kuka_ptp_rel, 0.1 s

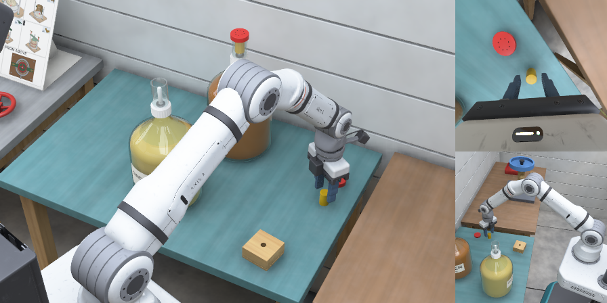R joints 0 57 79 0 44 20, 701 0 43, 0 0 -100, -34 -94 0, 44. Torso joints 453. Camera -419 -737 1353, 54 51 -67, 68 -73 -1

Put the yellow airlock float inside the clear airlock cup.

GRIP(21.9)
